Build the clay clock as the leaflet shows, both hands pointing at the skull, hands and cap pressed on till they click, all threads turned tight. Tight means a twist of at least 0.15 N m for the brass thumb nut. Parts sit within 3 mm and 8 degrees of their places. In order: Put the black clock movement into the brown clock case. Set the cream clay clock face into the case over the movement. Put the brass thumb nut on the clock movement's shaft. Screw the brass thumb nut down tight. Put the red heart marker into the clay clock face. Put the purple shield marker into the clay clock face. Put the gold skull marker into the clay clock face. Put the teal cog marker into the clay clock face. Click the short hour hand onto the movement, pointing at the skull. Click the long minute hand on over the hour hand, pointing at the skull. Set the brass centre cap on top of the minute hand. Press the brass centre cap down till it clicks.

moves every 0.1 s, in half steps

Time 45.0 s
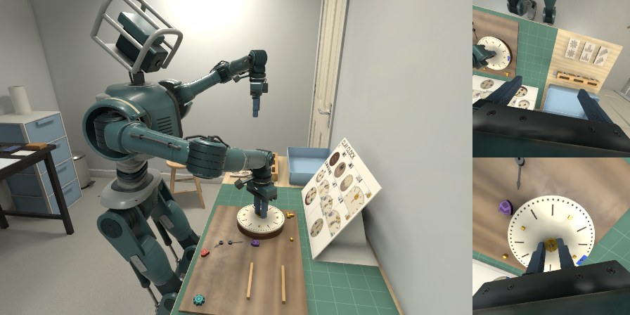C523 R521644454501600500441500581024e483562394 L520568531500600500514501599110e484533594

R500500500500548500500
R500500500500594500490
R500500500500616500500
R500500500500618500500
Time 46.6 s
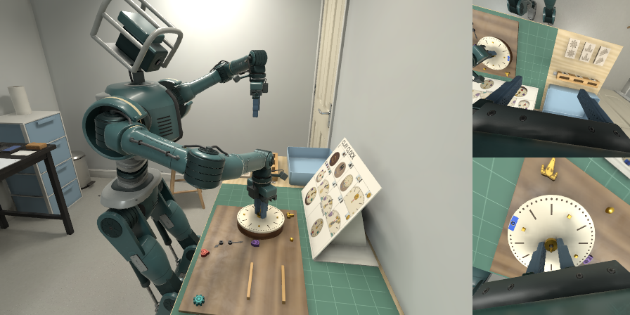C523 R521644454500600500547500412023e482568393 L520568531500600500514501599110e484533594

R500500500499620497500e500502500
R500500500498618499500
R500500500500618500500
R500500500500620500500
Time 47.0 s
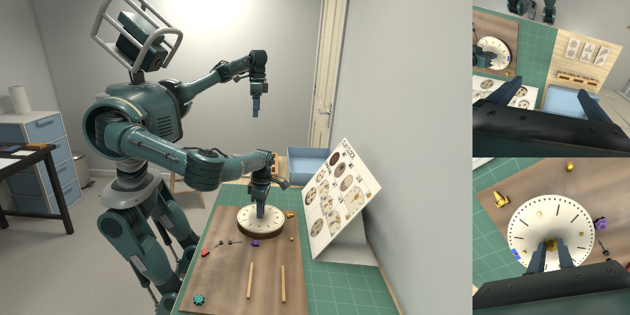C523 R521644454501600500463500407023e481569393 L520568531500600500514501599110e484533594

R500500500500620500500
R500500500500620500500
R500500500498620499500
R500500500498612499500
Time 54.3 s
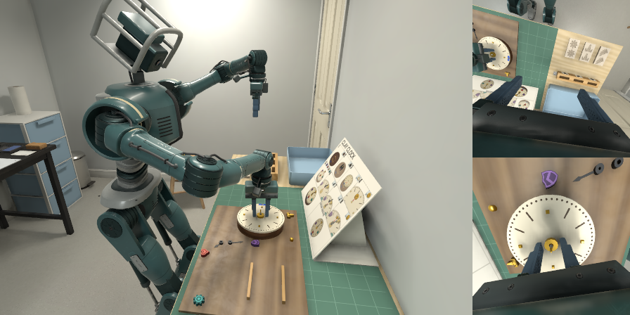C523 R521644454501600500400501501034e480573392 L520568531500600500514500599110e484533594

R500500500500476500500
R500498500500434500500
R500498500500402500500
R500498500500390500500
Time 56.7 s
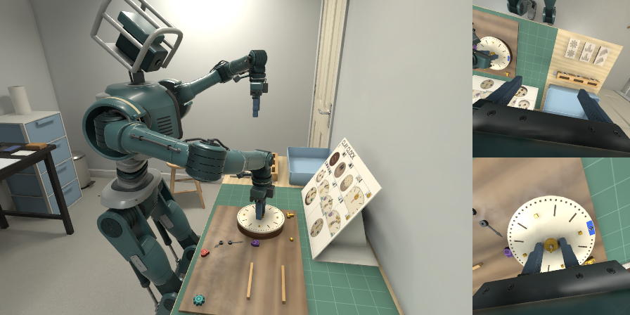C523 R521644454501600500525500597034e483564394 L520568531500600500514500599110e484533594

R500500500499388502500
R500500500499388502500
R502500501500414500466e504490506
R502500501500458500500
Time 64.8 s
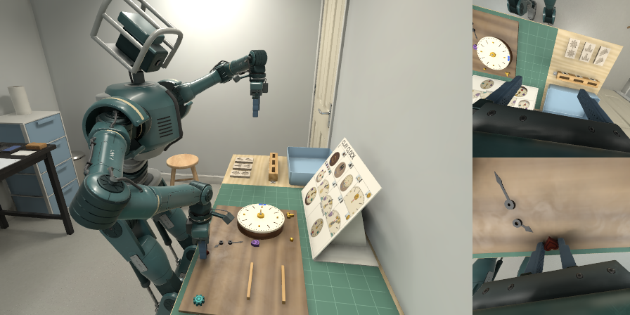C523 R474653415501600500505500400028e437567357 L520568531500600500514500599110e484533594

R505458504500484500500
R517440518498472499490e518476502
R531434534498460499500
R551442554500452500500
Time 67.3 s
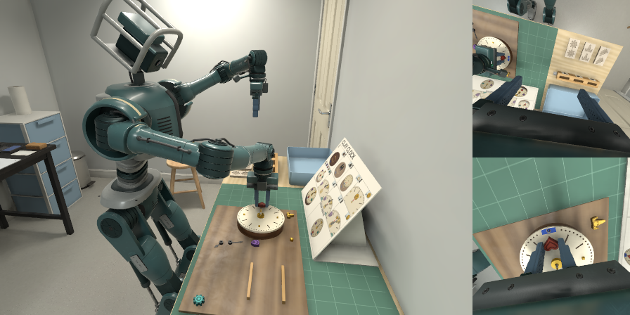C523 R523643467500600501599500484028e487567404 L520568531500600500514501599110e484533594

R500510500
R500510500
R500510500
R500510500
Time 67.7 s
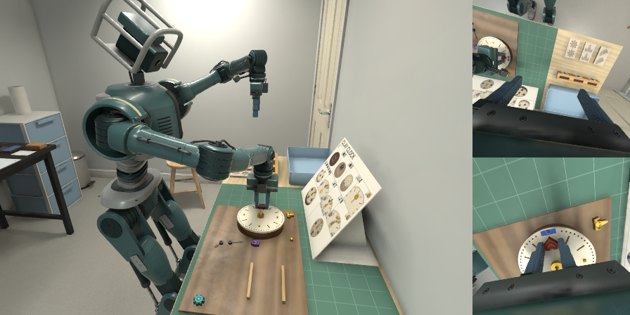C523 R523645467500600501599500484028e487568404 L520568531500600500514501599110e484533594

R500508500
R500500500
hold
hold
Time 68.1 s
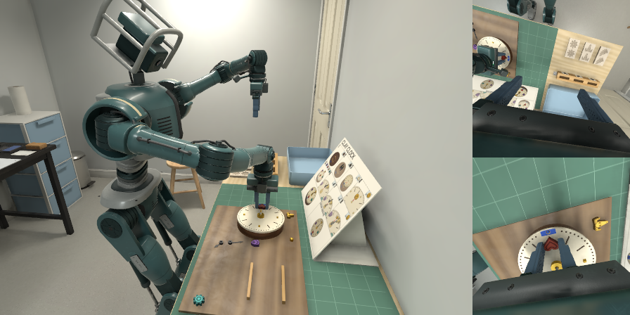C523 R523645467501600501599500484028e487568404 L520568531500600500514501599110e484533594

hold
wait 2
R500500500500500500510
hold
hold
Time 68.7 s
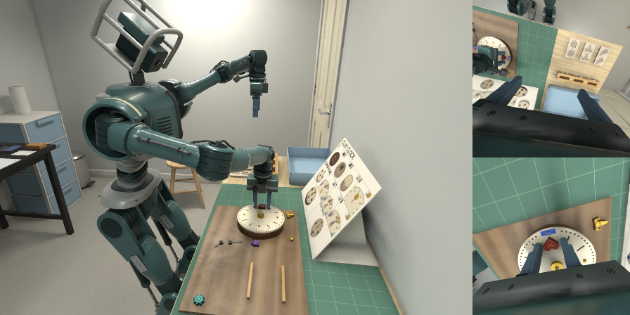C523 R523645467500600501599500484037e487568404 L520568531500600500514501599110e484533594

hold
R500494500
R498478499
R497462490
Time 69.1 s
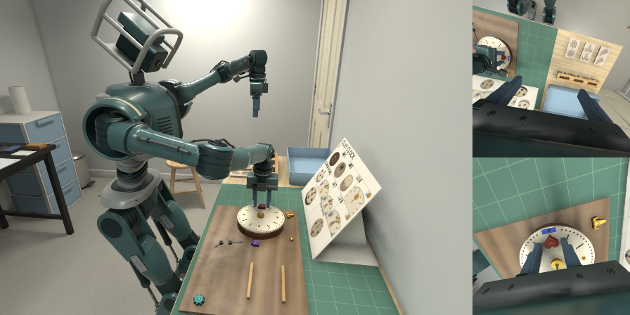C523 R523642467501600501599500485038e487567404 L520568531500600500514501599110e484533594

R492458468
R488466443500502500503
R483482420
R480494409
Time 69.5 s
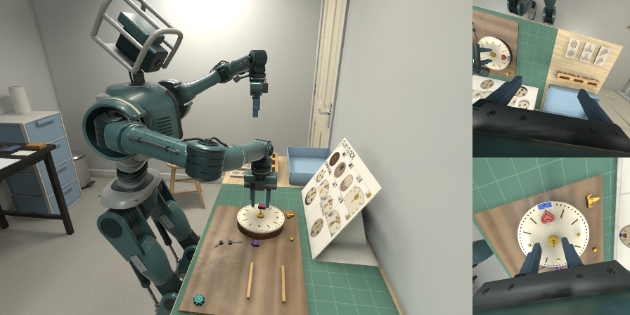C523 R520636453501600501599499484041e482563393 L520568531500600499514501599110e484533594

R480500404499502502500
R480502404
R479506406
R482514418500502500500
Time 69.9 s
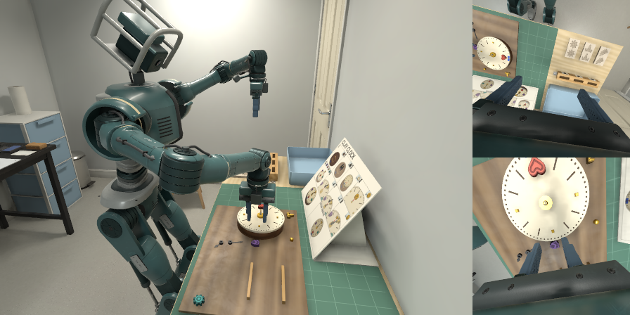C523 R516636433501600501598499483041e471562378 L520568531500600499514501599110e484533594

R485528438
R491538459
R496538480
R500530494
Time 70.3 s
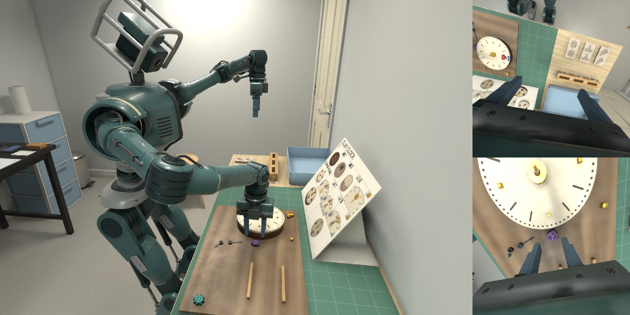C523 R515644426501600501598500482041e466565372 L520568531500600500514501599110e484533594

R501518503
R501508503
hold
hold
hold
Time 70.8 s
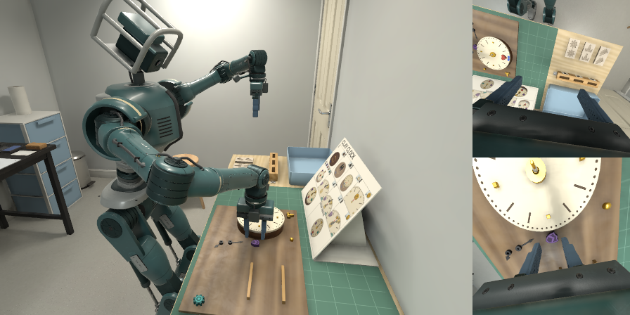C523 R515645426501600501598500482041e466566373 L520568531500600500514500599110e484533594

R500518500
R501536498e508510509
R501538498
R503528499498500499479
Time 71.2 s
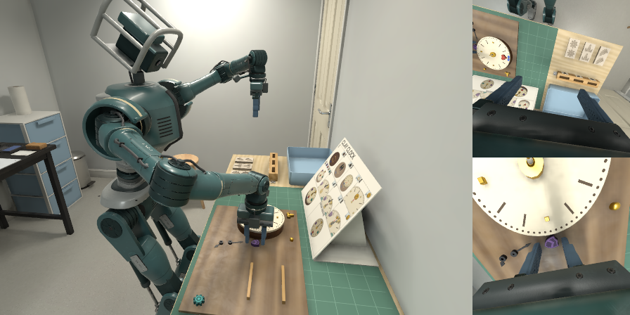C523 R515652426500600500598500482041e467567374 L520568531500600500514500599110e484533594

R501516498
R500506500500500500500
hold
R498498499
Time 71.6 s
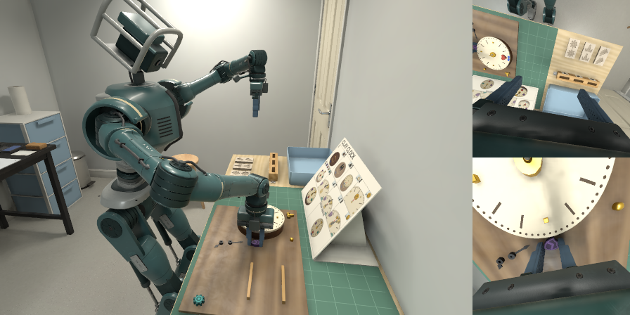C523 R515653426501600500598499482027e468568375 L520568531500600500514500599110e484533594

R498480499
R501458503500506500490
R508442509500538500500
R515438518500574500500
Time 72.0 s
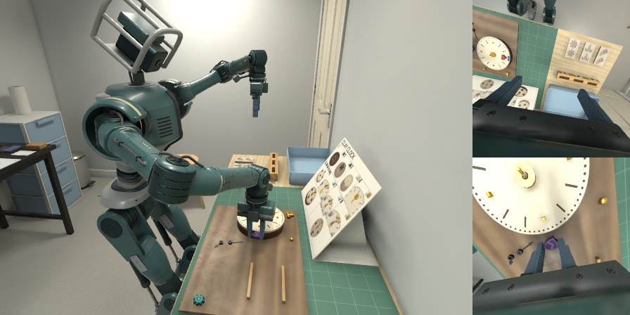C523 R515646426501600500596499471027e467566374 L520568531500600500514500599110e484533594

R526446534500592500500
R537462546500594500500
R544478555500594500500
R546490558500596500500e546498556
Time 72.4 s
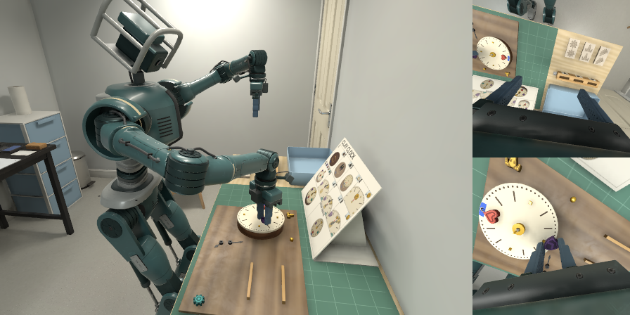C523 R524637437500600500549500413027e474564380 L520568531500600500514500599110e484533594

R546496558500596500500
R548500559501596498500
R544506555501592498500
R539512547498584499500
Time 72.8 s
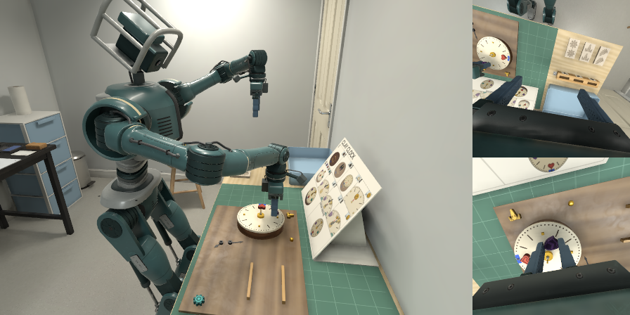C523 R533637449500600500483500402027e482565393 L520568531500600500514500599110e484533594

R526520530500560500500
R510528514501534498500
R502522501501514498500
R500510500
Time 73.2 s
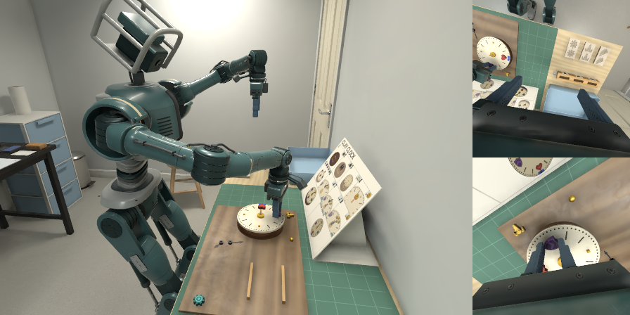C523 R535642452501600500461500408027e484569399 L520568530500600500514500599110e484533594

hold
hold
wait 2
R501504498
R501508498499502502500
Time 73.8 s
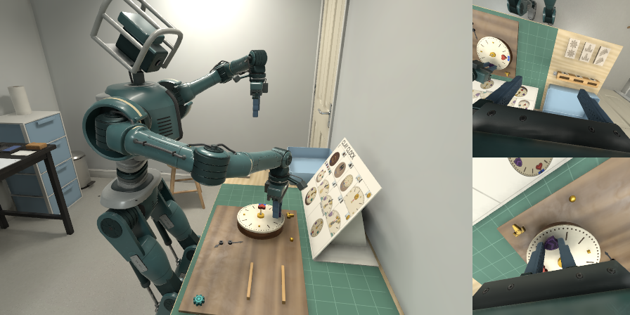C523 R536642451501600500461500408027e484569399 L520568531500600500514501599110e484533594

R499510497
R500510500
R500510500
R500510500
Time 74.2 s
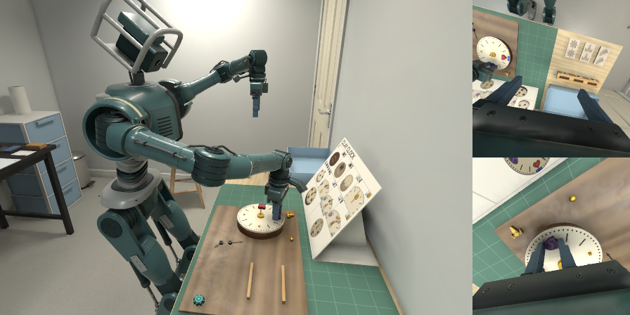C523 R535644451500600500460500408027e485570399 L520568531500600500514501599110e484533594

R500510500
hold
R500500500
hold
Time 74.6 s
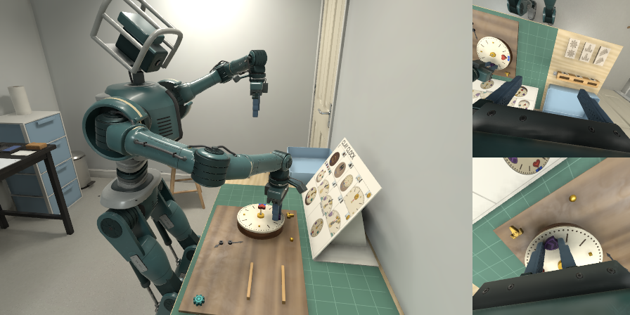C523 R535645451500600500460500408027e484570400 L520568531500600500514500599110e484533594

hold
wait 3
R500500500500500500510
R500500500500500500509
hold
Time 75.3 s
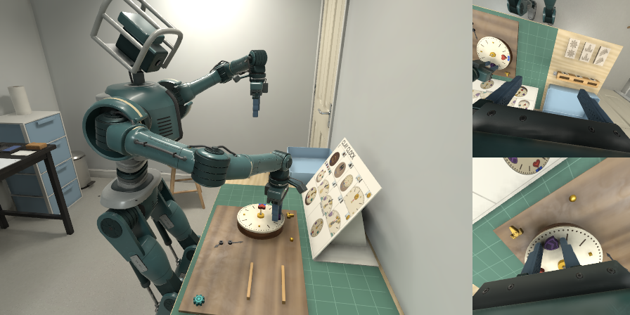C523 R535645451500600500460500408037e484570400 L520568531500600500514501599110e484533594

hold
R500494500
R502478501500496500500
R509468510500490500500
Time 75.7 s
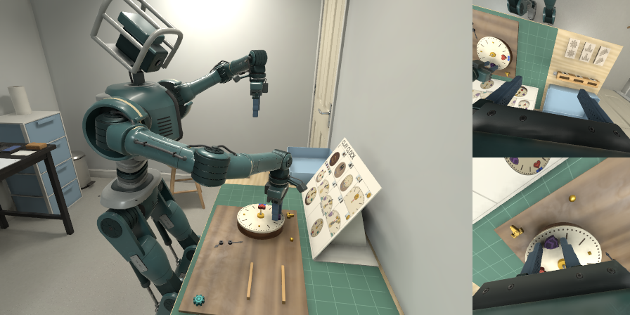C523 R535643451500600500461500408036e485569399 L520568531500600500514500599110e484533594

R525472525500482500500
R541484541500474500505
R551492549501470498500
R549502548501470498500
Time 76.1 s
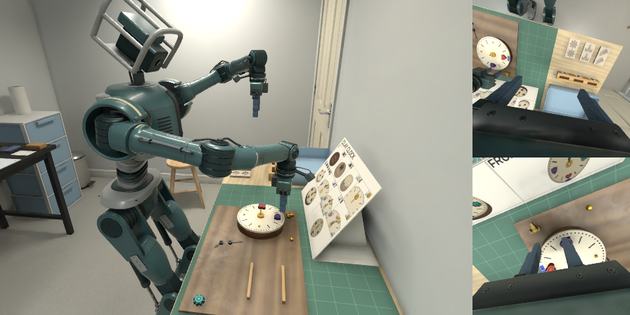C523 R543639459500600500477500403041e488568409 L520568531500600500514500599110e484533594

R541516540501472498500
R531526527501478498500
R516528514500486500500
R505522504
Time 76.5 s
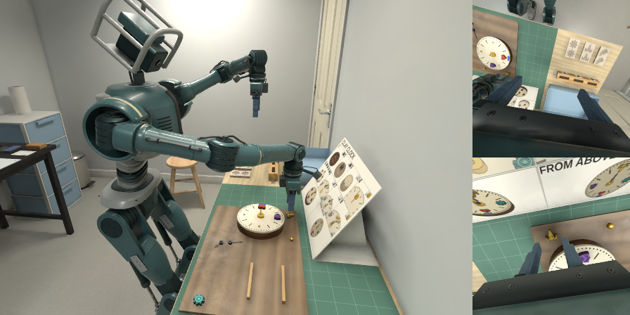C523 R550643465500600500493500400041e490571422 L520568531500600500514500599110e484533594

R500514500
R501508498
hold
hold
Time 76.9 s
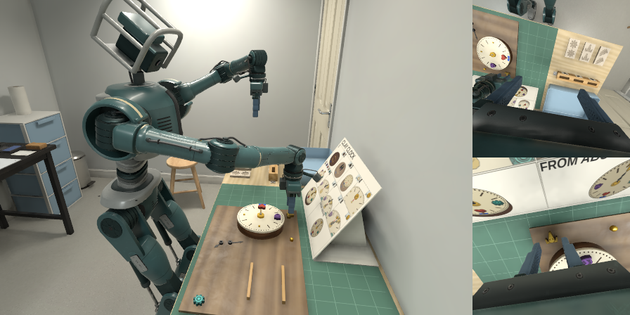C523 R550645465500600500494500400041e490572422 L520568531500600500514500599110e484533594

hold
R500520500
R498538499
R497542501
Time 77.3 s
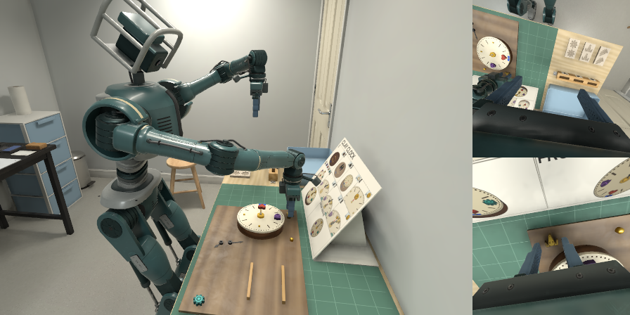C523 R549650465500600500494500400041e490574424 L520568531500600500514501599110e484533594

R500532500500500500479
R500518500
hold
hold
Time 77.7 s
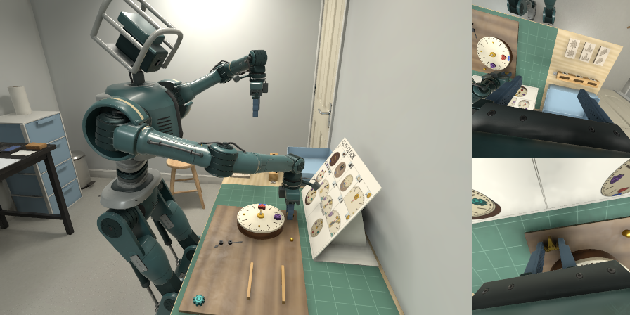C523 R549653465500600500494500400028e489577425 L520568531500600500514500599110e484533594

R500496500500498500500
R498480499500488500500
R495462496500476500500
R487448487500458500490
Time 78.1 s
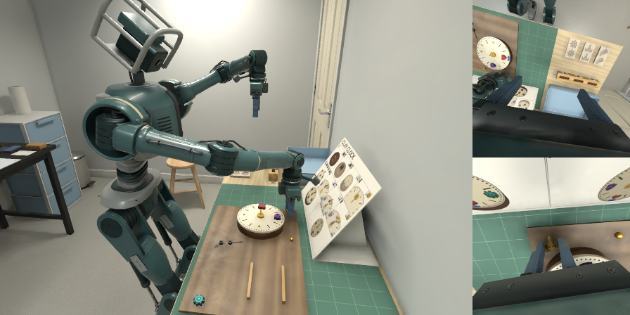C523 R549648465500600500506500400027e490574423 L520568531500600500514501599110e484533594

R474440476500442500500
R455444459500430500500
R438456445499422502500
R428474437499418502500
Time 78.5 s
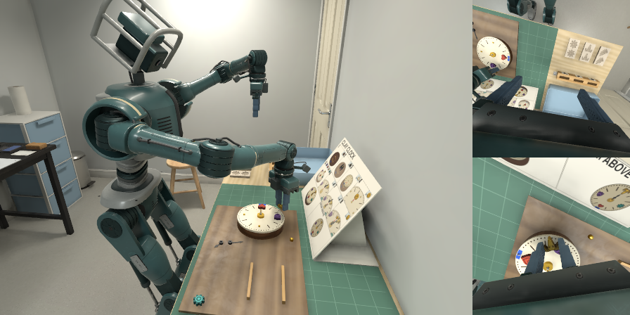C523 R539637455501600500556499417027e487567405 L520568531500600499514501599110e484533594

R425488434499416502500
R425496434499418502500
R430500438501422503500
R440510448501432503500
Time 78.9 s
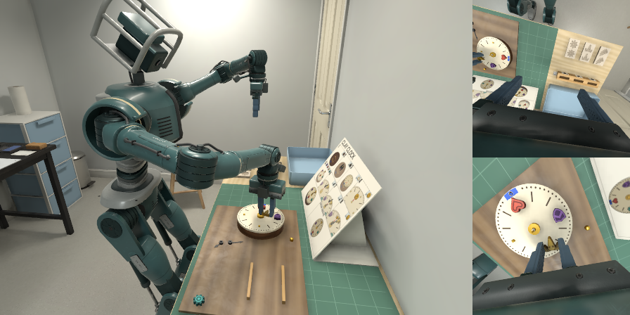C523 R525636444501600500590499456027e478564386 L520568531500600499514501599110e484533594

R455518459499444502500
R474524476499464502500
R491526490500482500500
R498520499
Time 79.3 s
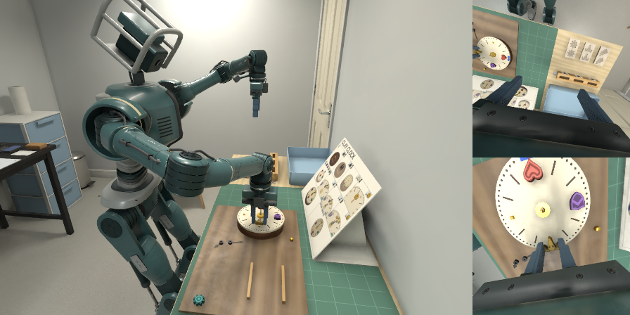C523 R519641438501600500599500484027e474566380 L520568531500600500514501599110e484533594

R500510500
hold
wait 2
R500502500
R501506503497502501500
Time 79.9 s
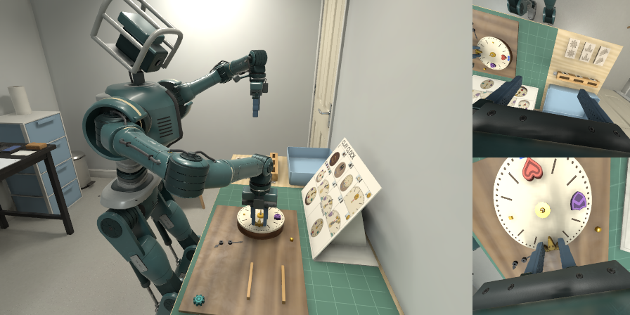C523 R519642438501600500599499484027e474566381 L520568531500600500514500599110e484533594

R501508503
R500510500
R499512497
R500512500
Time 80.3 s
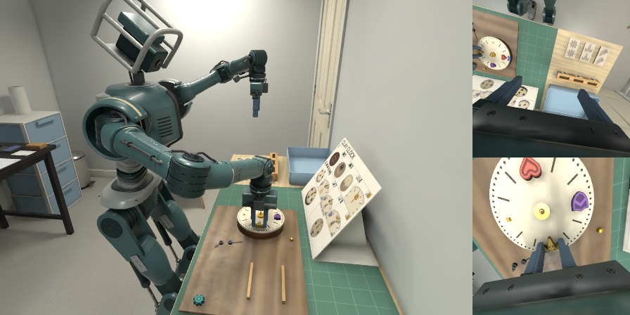C523 R519644438500600499599500483027e474567382 L520568531500600500514500599110e484533594

R500510500
hold
R500500500
hold
hold
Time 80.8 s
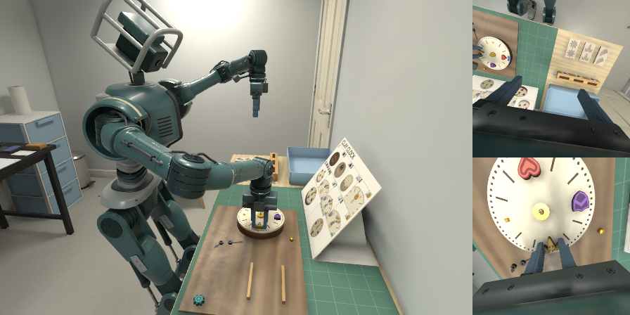C523 R519645438500600499599500483027e474568382 L520568531500600500514501599110e484533594

hold
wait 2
R500500500500500500510
hold
hold
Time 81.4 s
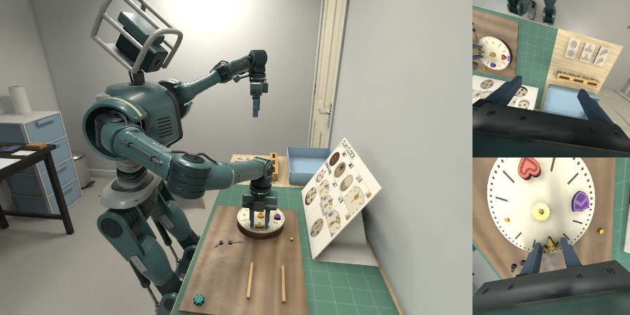C523 R519645438500600499599500483037e474568382 L520568531500600500514501599110e484533594

hold
R500492500
R498476499
R493464489
R477468467500502500500
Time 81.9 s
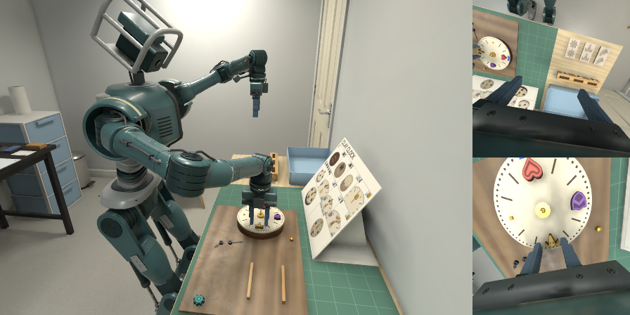C523 R518640437500600499599500483037e473566380 L520568531500600500514501599110e484533594

R462480445500504500504
R449492426500504500500
R446498418502504501500
R442502415502504501500
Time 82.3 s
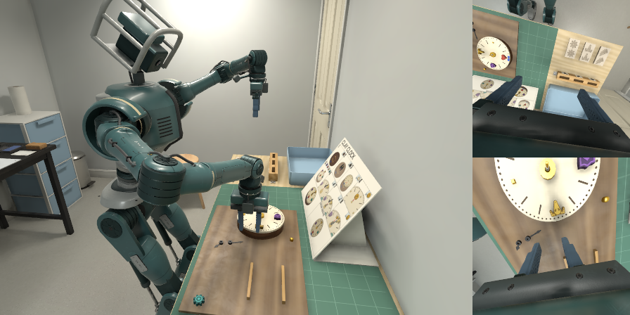C523 R509638423501600500598499481041e461563368 L520568531500600499514501599110e484533594

R442502417500504500500
R444502417499504502500
R444502417499504502500
R444502417500506500500
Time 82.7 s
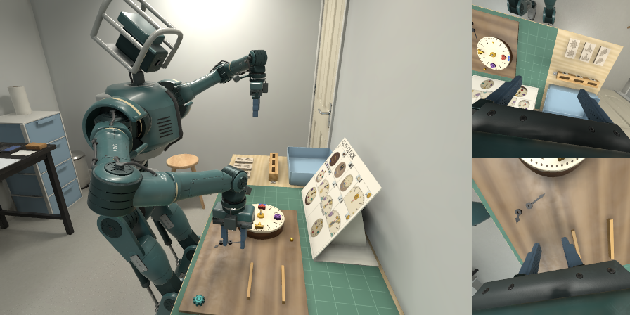C523 R497638405500600500597500478041e442562358 L520568531500600499514501599110e484533594

R444500417
R444500417502504501500
R446500418502504501500
R447502419500504500500
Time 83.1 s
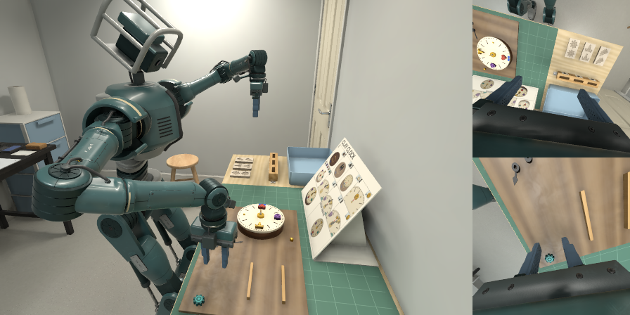C523 R485638387501600501597500474041e421560353 L520568531500600499514501599110e484533594

R451508426500504500500
R461520442500504500500
R474528459
R486532478499502502500
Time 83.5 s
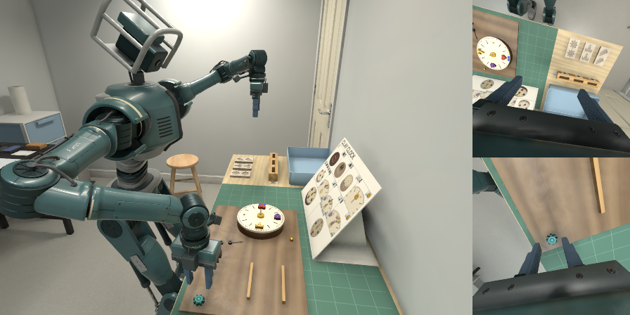C523 R476641374501600501596499472041e409558353 L520568531500600499514501599110e484533594

R496528494
R500518500
hold
hold
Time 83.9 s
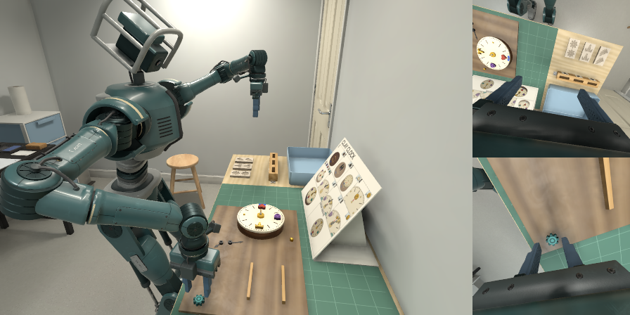C523 R476646373500600500596500472041e410559352 L520568531500600500514501599110e484533594

R502500501
hold
hold
hold
R501518498
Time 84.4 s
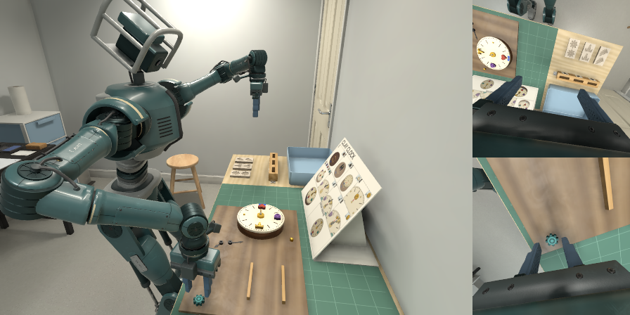C523 R476646373500600500596500472041e411559352 L520568531500600500514500599110e484533594

R501534496498500499500
R502538494
R499528496
R499514497
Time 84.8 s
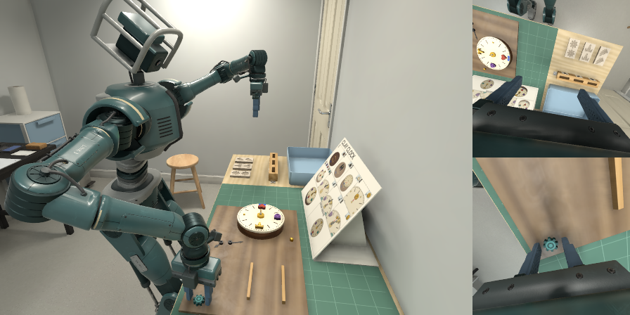C523 R476652372500600500596500472041e413560352 L520568531500600500514500599110e484533594

hold
hold
R500500500500500500479
hold
hold
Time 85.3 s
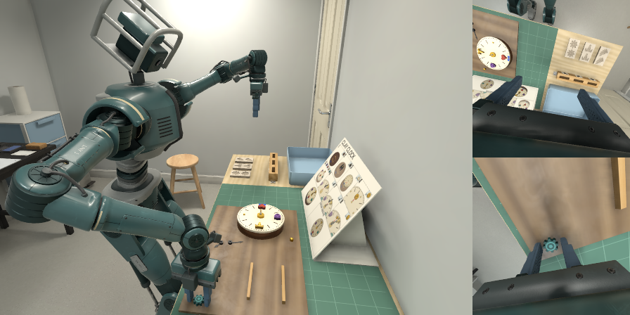C523 R476653372500600500596500472032e414560352 L520568531500600500514500599110e484533594

hold
hold
hold
R500498500
R501480503500498500490
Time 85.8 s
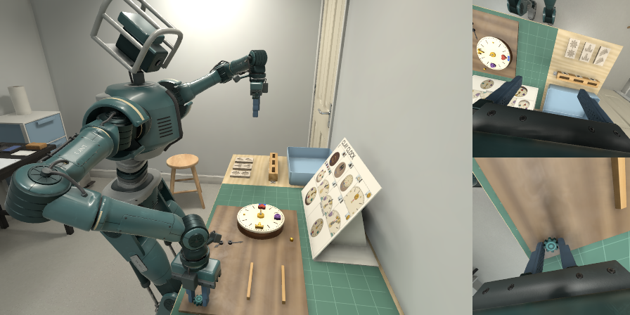C523 R476653372500600500596500472028e413560352 L520568531500600500514501599110e484533594

R502460507
R506444521500498500500
R514438539500498500500
R523446563499496502500
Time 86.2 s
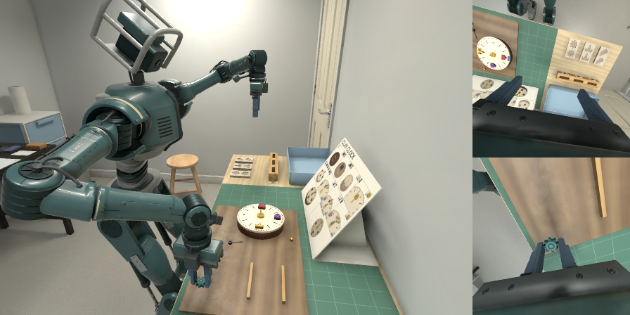C523 R478641378501600499596499473028e412559352 L520568531500600500514500599110e484533594

R529460582499496502500e554502497
R534476592500496500500e573502504
R535488594500496500500e582502507
R535498596500496500500
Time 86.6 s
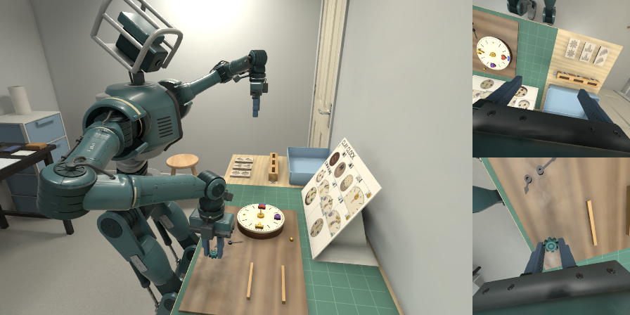C523 R485636398500600499597500476028e426560353 L520568531500600500514500599110e484533594

R537500597500496500500
R537500597500496500500
R537500597500496500500
R537502597500496500500e596508546
